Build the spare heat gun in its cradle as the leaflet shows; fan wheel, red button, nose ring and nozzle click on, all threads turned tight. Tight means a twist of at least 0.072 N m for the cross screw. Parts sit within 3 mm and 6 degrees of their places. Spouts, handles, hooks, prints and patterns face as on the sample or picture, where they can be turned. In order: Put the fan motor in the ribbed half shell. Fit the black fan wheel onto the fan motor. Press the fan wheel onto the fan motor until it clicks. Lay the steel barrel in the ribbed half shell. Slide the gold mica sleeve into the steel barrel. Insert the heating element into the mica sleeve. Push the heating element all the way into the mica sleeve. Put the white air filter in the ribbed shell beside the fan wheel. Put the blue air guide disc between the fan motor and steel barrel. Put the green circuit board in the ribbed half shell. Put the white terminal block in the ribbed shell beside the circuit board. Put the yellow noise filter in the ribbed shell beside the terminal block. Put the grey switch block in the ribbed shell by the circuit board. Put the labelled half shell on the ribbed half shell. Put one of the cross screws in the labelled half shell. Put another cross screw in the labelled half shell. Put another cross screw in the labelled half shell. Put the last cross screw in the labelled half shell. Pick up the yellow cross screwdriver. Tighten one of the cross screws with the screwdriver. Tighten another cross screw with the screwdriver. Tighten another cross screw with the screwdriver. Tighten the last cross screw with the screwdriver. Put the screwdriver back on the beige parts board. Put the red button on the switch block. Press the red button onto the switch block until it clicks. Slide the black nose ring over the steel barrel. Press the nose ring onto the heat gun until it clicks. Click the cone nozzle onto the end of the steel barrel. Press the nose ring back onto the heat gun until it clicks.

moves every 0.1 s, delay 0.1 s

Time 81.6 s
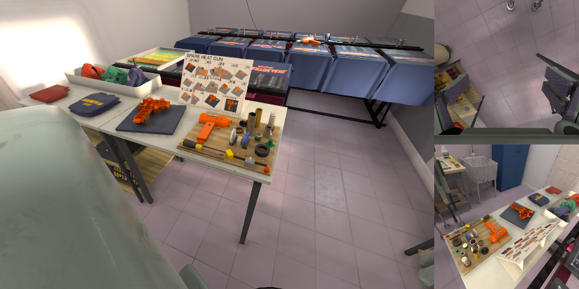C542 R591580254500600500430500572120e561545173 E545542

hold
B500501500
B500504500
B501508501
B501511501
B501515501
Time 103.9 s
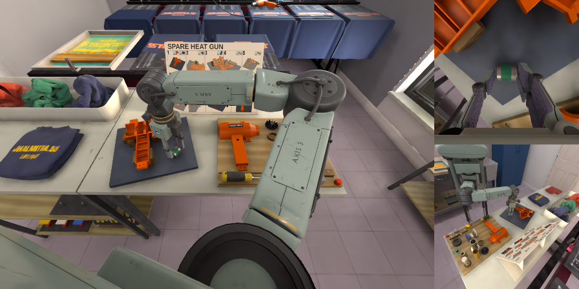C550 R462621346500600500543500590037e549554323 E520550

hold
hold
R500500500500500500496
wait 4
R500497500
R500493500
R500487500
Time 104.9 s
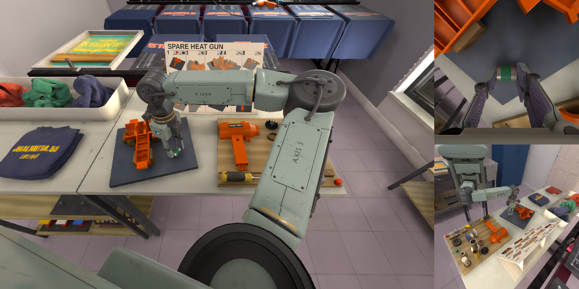C550 R462620346500600500543500591036e549554323 E520550

R500483500
R500478500
R499474500500499500500
R496474503500493500500
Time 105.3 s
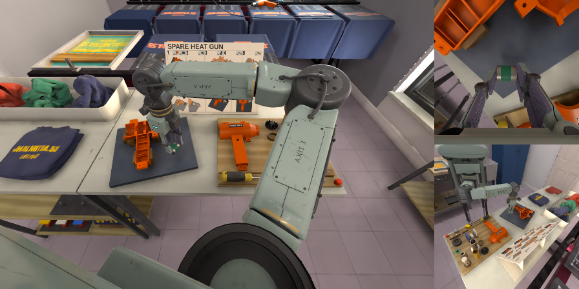C550 R461613346500600500543500590036e549550322 E520550

R492477506500484500500
R484487511500472500500
R478496515500462500500
R475500517500457500500
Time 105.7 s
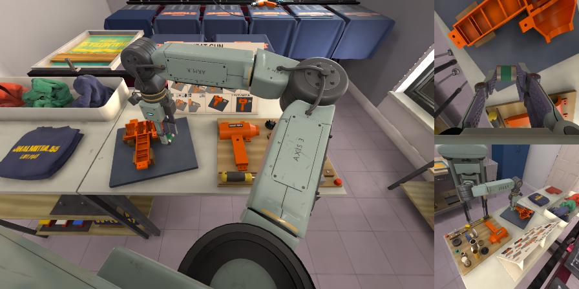C550 R458604349500600500520500598036e545549324 E520550

R476500517500456500500
R475500517501455500500
R475500517501456501500
R475500516500456501500
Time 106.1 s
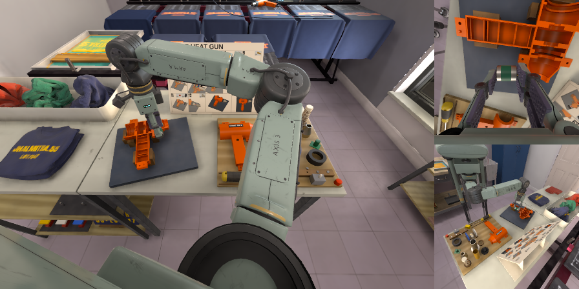C550 R447604356500600499455501590036e533554330 E520550

R476500516501456500500
R476500516501456500500
R476500517500456500500
R476500517500457501500
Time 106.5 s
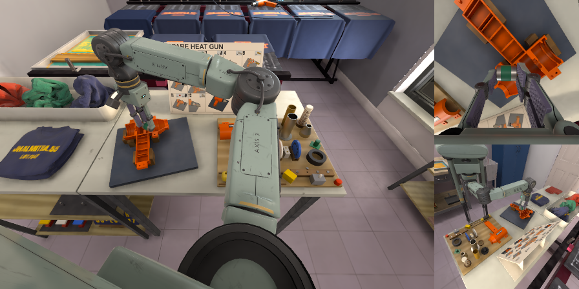C550 R436604363500600499409500542036e520558334 E520550

R476501516501458501500
R481505512501467501500
R488509508501478500500
R495507504501488500500
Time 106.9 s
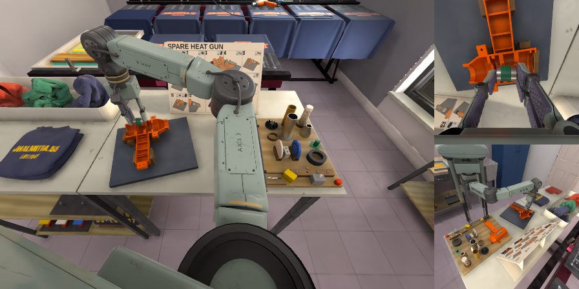C550 R426605370500600499401500484036e509560336 E520550

hold
hold
hold
hold
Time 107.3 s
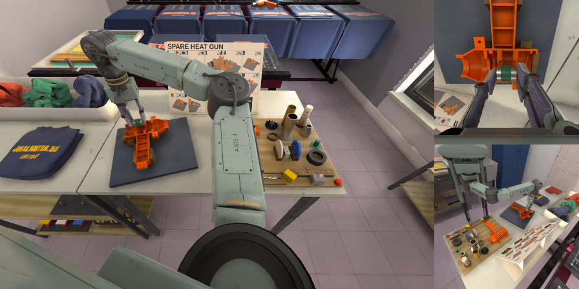C550 R425607371500600500403500474036e507561336 E520550

R499502499
R499504498
R499506498500501500500
R500507499
R500507499
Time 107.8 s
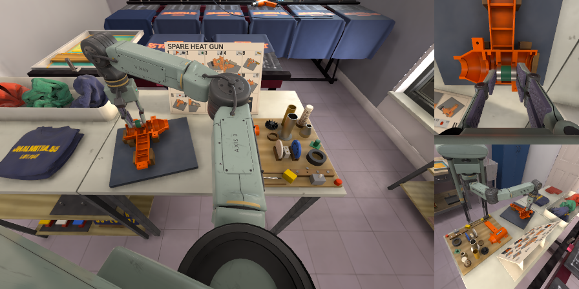C550 R425608371500600500403500474036e507562336 E520550

R500507499
R500507500
R500506500
R500504500
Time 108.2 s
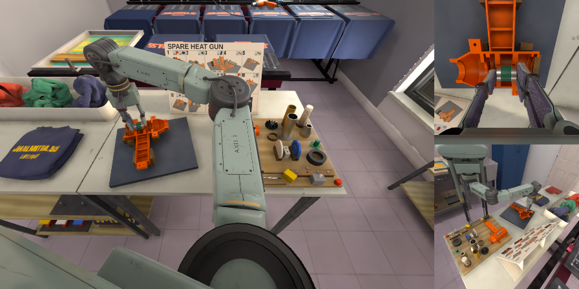C550 R425611370500600500403500475036e508564337 E520550

R500503500
hold
hold
hold
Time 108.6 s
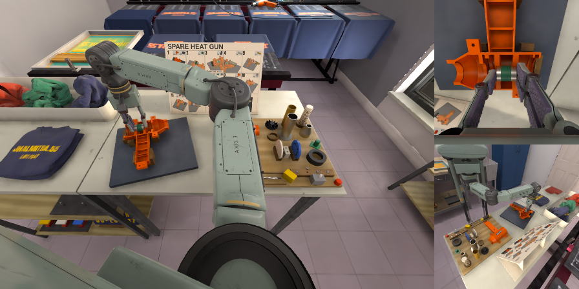C550 R425613370500600500403500475036e508564337 E520550

R500500500500500500512
hold
hold
hold
hold
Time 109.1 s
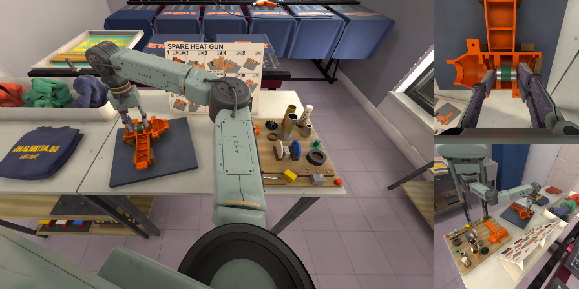C550 R425613370500600500403500475046e508564337 E520550

hold
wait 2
R500496500
R500490500
R502483501500501500500
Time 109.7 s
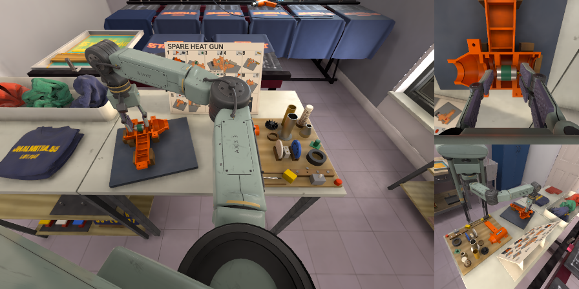C550 R425612370500600500403500475048e508564337 E520550

R507479501500503500500
R520482502500507499500
R533487504501512498517
R548496506501519497500
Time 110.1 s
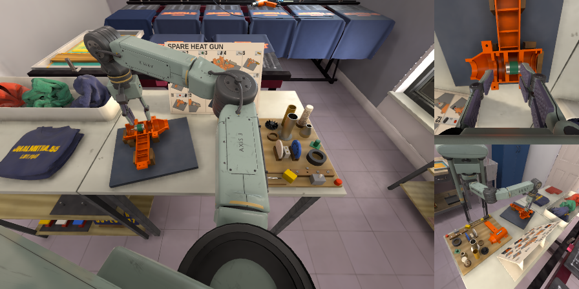C550 R431604371501600500402501483048e511560336 E520550

R560503507501524497500e547485490
R565506508501525496500e549485486
R568506508501526496500
R567508508501527496500
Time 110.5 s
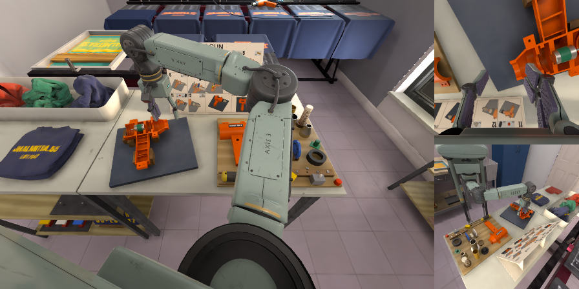C550 R456605374506600502402506518065e530555332 E520550

R569508508502527496500
R567507508503526496500
R569507508503527496500
R566507508503526496500
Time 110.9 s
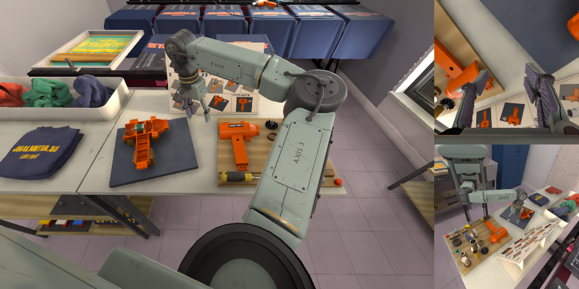C550 R487608378512599502418509556065e549554323 E520550

R566507508503525496500
R568507509504526495500
R567507508505526495500
R566507508505526496500
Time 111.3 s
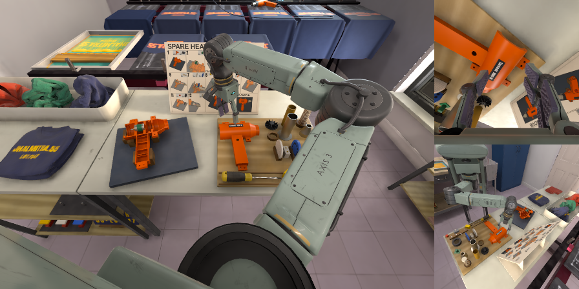C550 R516611381518598501446509584065e563553313 E520550

R567507508505526496500
R564507507505524496500
R557506507505521496500
R546505506504518497500
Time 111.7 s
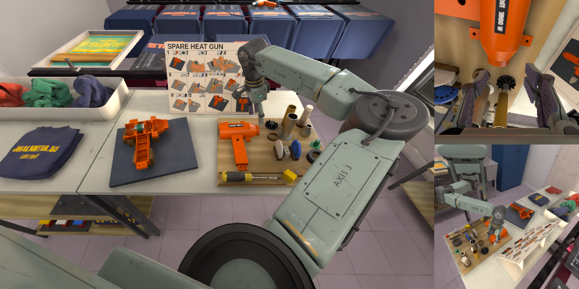C550 R545615384524597500482504598065e572554305 E520550

R536504504503514497500
R523502503502509498500
R515501502501505498500
R506501501501502499500
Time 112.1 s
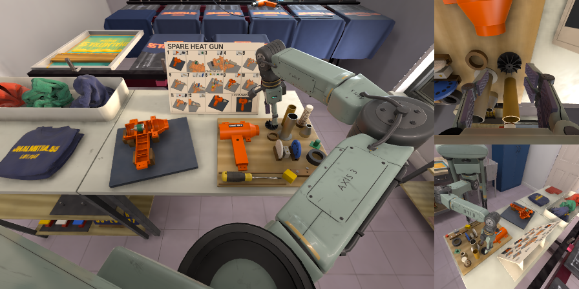C550 R559616386527596499501501600065e575554302 E520550

hold
hold
R499507502
R499514503
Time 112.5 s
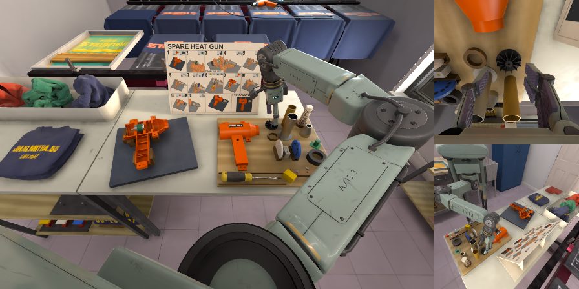C550 R560616386527596499502500600065e575555302 E520550

R499519503
R500519501
R500514501
R499508500
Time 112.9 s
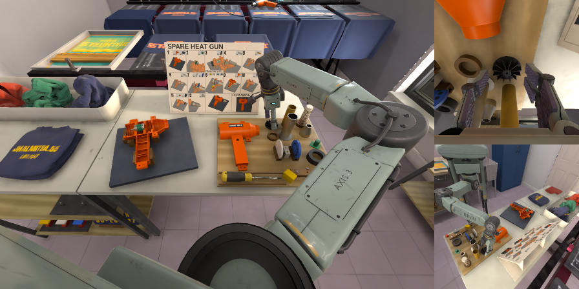C550 R560623387527596499502500600065e575558303 E520550

R499504500
hold
hold
R500500500500500500486
hold
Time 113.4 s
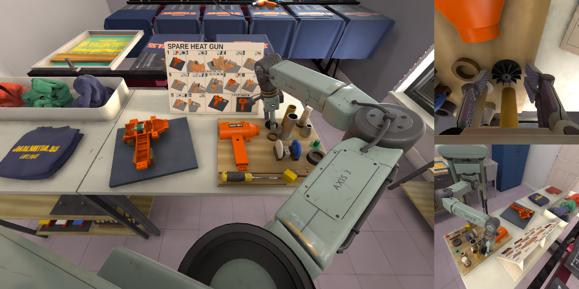C550 R559626387527596499502500600065e575559303 E520550

hold
hold
hold
hold
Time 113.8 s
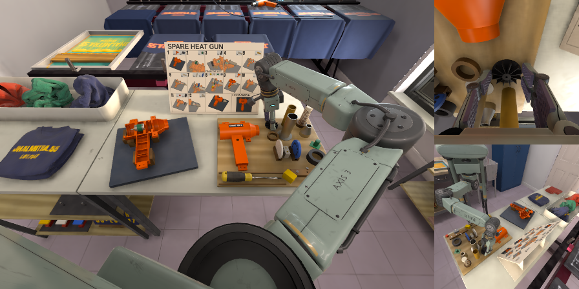C550 R559626387527596499502500600054e575559303 E520550

R500499500500500500496
hold
R500500500
hold
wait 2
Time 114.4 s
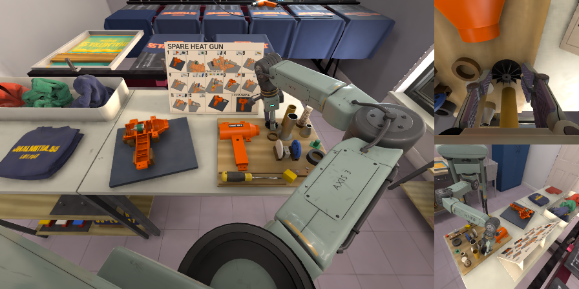C550 R559626387527596499502500600054e575559303 E520550

hold
R500497500
R500493500
R500486500
R499480499501498500500
R494478498503492501500
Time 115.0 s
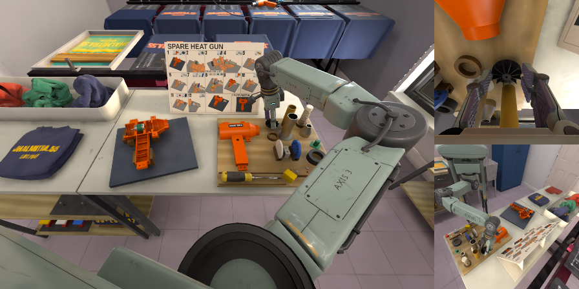C550 R559622387527596499502500600054e575558303 E520550

R488478496504485502500
R481480494507476503500
R473482492510467504500
R468484489511461505500
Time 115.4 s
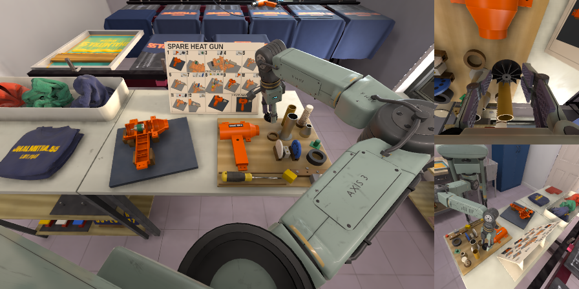C550 R554613386524596512480493598054e578553296 E520550

R464485487510458505500e521513469
R459486486507457503500
R455488484504457501500
R450490482498459499500
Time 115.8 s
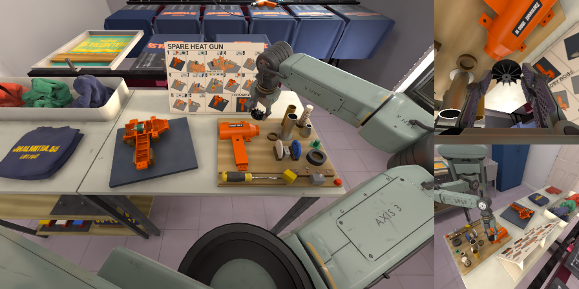C550 R539606380504594535428478566054e586556284 E520550

R447493480492462497500
R444498477484467495500
R442501476476473494500
R445505477469482495500
